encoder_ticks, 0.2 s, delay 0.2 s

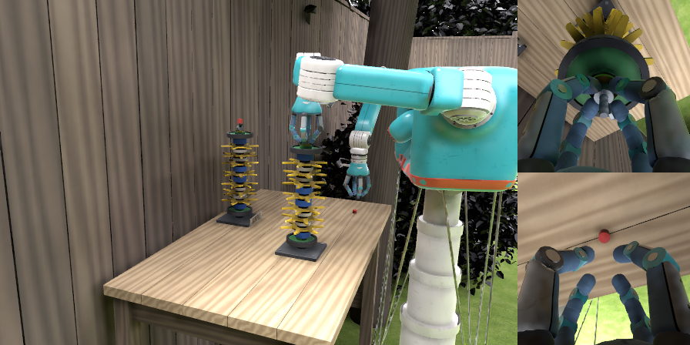R joints 59 91 -111 133 -130 45 58, 222 -405 82, 0 0 -100, -98 -21 0, 29, tips 0 -21 123, 21 0 123, 0 21 123, -21 0 123. L joints 93 28 -67 95 -85 97 -99, 402 14 350, 0 0 -100, -100 10 0, 18, tips 0 17 123, 15 0 124, 0 -15 123, -18 0 123. Torso joints 464. Base. Camera 316 1302 543, 17 -96 -22, -98 -17 1
2723,3082,779,3560,572,2564,2704,29,0,-21,123,21,0,123,0,21,123,-21,0,123,3102,2362,1291,3131,1083,3147,921,18,0,17,123,15,0,124,0,-15,123,-18,0,123,464,0,0,2048

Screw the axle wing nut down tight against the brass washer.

2723,3082,779,3560,572,2564,2703,29,0,-21,123,21,0,124,0,21,123,-21,0,124,3103,2362,1291,3132,1083,3147,908,42,0,28,123,35,0,122,0,-28,123,-38,0,122,464,0,0,2048
